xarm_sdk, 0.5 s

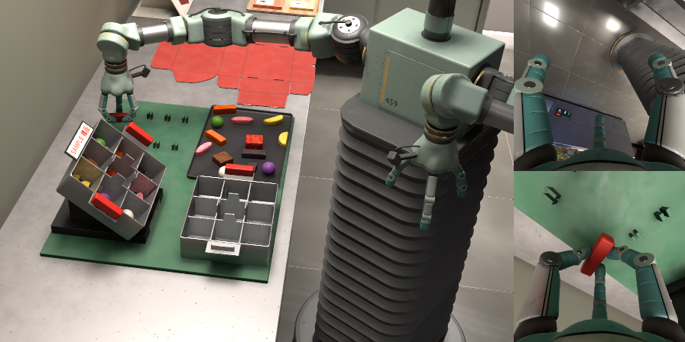R 409 -712 75, 1 0 -100, 67 74 0, 24, tips 0 -22 146, 16 11 145, -16 11 145. L 419 233 311, 0 0 -100, 0 -100 0, 142, tips 0 82 147, 71 -41 147, -71 -41 147. Base. Camera 1588 746 1259, -63 -51 -59, -65 76 4
right.set_servo_cartesian([409.3, -711.7, 75.1, 179.9, 0.4, 137.9])
right.set_gripper_position(145)
right.move_thumb(0.0, -22.0, 146.2)
right.move_index(15.9, 10.6, 144.9)
right.move_middle(-16.0, 10.6, 145.1)
left.set_servo_cartesian([418.6, 233.0, 310.6, -179.9, 0.1, 0.1])
left.set_gripper_position(850)
left.move_thumb(0.0, 82.0, 146.6)
left.move_index(71.1, -41.1, 146.5)
left.move_middle(-71.1, -41.0, 146.5)
base.move(0.0, 0.0, 0.0)

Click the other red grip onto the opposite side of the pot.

right.set_servo_cartesian([416.8, -592.0, 140.2, 179.6, 0.4, 135.5])
right.set_gripper_position(55)
right.move_thumb(0.0, -14.4, 143.1)
right.move_index(11.0, 5.7, 141.8)
right.move_middle(-10.2, 5.3, 142.0)
left.set_servo_cartesian([418.4, 233.4, 310.6, -180.0, 0.1, 0.1])
base.move(0.1, 0.1, 0.0)
